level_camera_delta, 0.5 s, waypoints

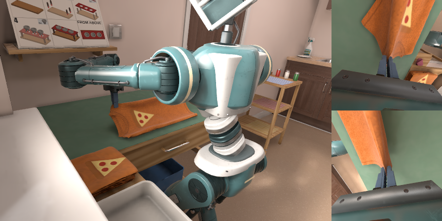R 116 399 1251, 11 98 -13, -63 18 75, 4. L -216 399 963, 10 99 -14, 63 -17 -76, 5. Base. Camera 516, 3 39 92, 100 -7 0

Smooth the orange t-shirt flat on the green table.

R520465476494500496496 L520465476495500496501 B500500500
